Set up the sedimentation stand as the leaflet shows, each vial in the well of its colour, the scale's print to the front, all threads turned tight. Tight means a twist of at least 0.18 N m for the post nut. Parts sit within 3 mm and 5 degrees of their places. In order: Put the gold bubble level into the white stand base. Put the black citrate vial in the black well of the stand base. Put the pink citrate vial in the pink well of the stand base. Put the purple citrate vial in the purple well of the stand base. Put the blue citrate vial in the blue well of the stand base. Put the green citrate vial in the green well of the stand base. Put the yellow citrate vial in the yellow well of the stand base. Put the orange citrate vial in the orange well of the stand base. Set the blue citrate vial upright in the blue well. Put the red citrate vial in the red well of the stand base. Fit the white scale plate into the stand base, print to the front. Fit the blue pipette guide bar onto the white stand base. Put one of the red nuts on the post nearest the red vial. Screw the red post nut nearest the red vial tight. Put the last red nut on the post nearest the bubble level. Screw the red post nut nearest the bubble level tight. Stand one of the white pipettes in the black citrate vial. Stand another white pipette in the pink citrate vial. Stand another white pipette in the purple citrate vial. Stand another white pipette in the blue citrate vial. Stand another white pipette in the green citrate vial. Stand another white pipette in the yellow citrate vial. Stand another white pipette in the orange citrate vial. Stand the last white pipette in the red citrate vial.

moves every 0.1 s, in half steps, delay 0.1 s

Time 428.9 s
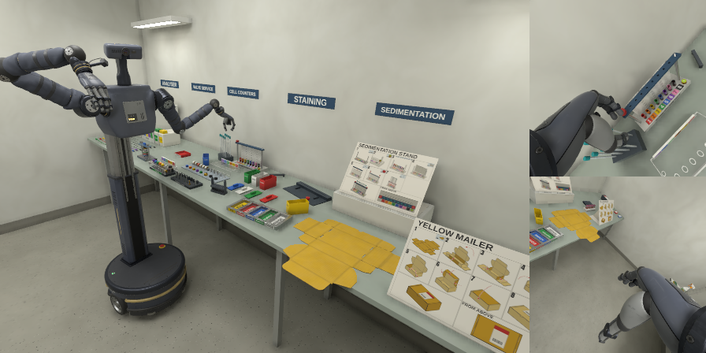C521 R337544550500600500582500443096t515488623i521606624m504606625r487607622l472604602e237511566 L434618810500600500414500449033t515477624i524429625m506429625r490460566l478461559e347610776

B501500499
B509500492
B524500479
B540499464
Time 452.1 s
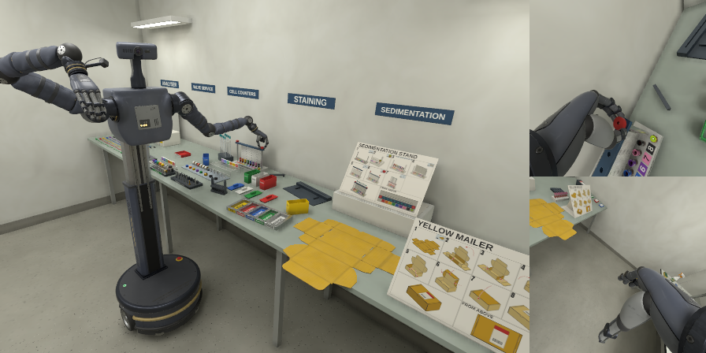C521 R352544510500600500572500431096t515488623i521606624m504606625r487607622l472604602e256511541 L498644779499600500400499495017t515469624i524437625m507437625r490459557l479460552e411600735

L502498498500542498500
L502496498500516500500t501478492i498509497m499510496r500499499l500499499
L502498498500504500500t501477492i498510497m499511496
Lt501476491r500498499
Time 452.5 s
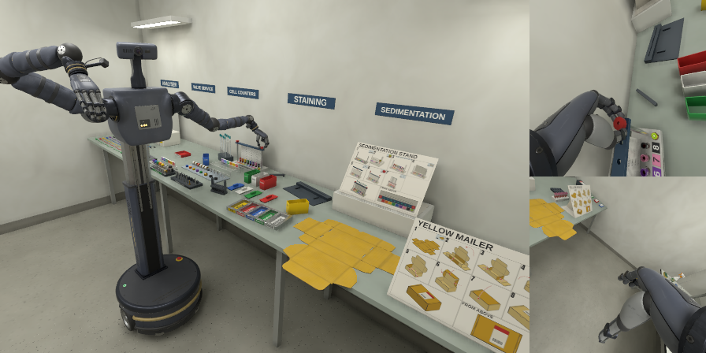C521 R352544510500600500572500431096t515488623i521606624m504606625r487607622l472604602e256511541 L498644779500600500402500521017t515469624i523437625m506437625r490458556l478458551e415595736

hold
L502498498t501480493i499509497m500509496
L502498498500496500500t500492498i500503499m500503499r500501500
L502498498500492500500t500501500i500499500m500499500
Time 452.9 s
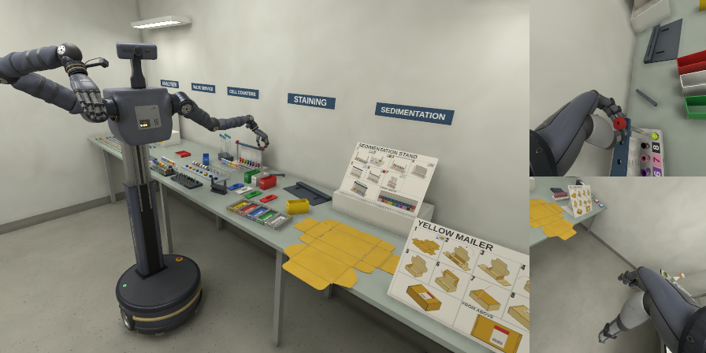C521 R352544510500600500572500431096t515488623i521606624m504606625r487607622l472604602e256511541 L498644779500600500402500521017t515469624i524437625m506437625r490457556l478458551e415595736

L502498498500478500500t500502500i500498500m500498500
L500498498500462500500t500502500i500496500m500497500
L498500500500442502500t501502500i500495500m500496500
L498502500500424502500i500498500
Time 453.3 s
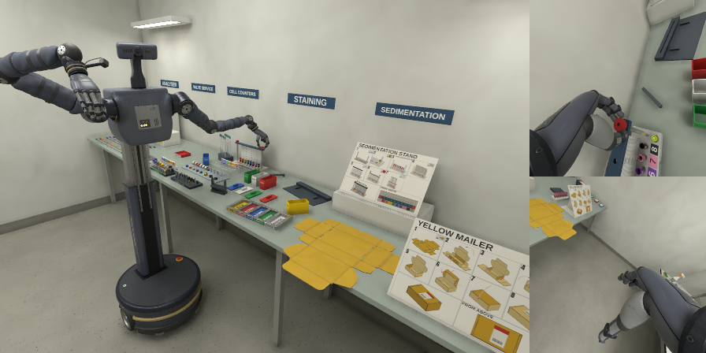C521 R352544510500600500572500431096t515488623i521606624m504606625r487607622l472604602e256511541 L498644779500600500400500493025t515473625i524433625m506433625r490458556l478458551e410601735

L500502498500412500500t500503500r500501502l500501501
L500500498500404500500t500502500r500503503l500501503e499540466
L502500500500398500500i500499500r500501506l501502506
L502500500500394500500r500501504l501501504
